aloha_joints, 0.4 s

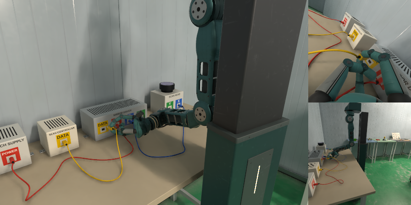R joints -7 -11 86 83 -96 -15, 327 265 903, 42 90 -8, 91 -42 5, 21, tips 0 29 105, 12 7 150, -11 6 149. Torso joints 732. Base. Camera -492 544 1324, 81 -48 -33, -51 -86 0
[-0.124, -0.190, 1.506, 1.446, -1.680, -0.255, 0.14, 0.000, 0.029, 0.105, 0.012, 0.007, 0.150, -0.011, 0.006, 0.149, 0.732, 0.000, 0.000, 0.000]

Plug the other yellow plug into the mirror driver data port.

[-0.145, -0.169, 1.446, 1.489, -1.668, -0.294, 0.04, 0.000, 0.029, 0.105, -0.006, -0.004, 0.138, 0.008, -0.004, 0.136, 0.732, 0.000, 0.000, -0.001]
